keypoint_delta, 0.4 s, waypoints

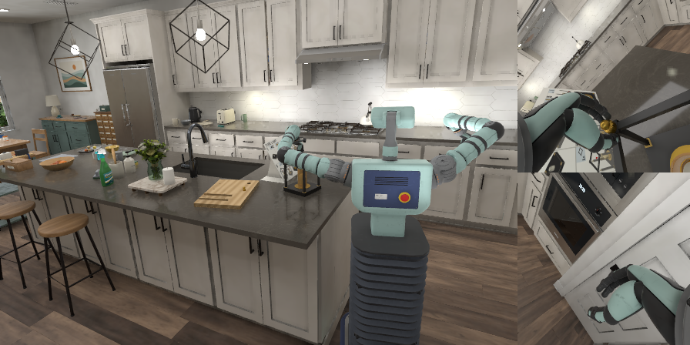R 1125 534 1788, 0 100 0, 96 0 -29, 26, tips 13 19 105, 20 59 106, 6 58 105. L 232 584 2086, 0 100 -1, -41 -1 -91, 25, tips 13 -21 104, 20 -58 105, 5 -58 105. Base. Camera 786, -2 31 95, 100 6 0

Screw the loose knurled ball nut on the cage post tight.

R501500500495501502503501499t500499500m500500500 L502499500532501503469500497t500500500i500500500m500500500 B500500500
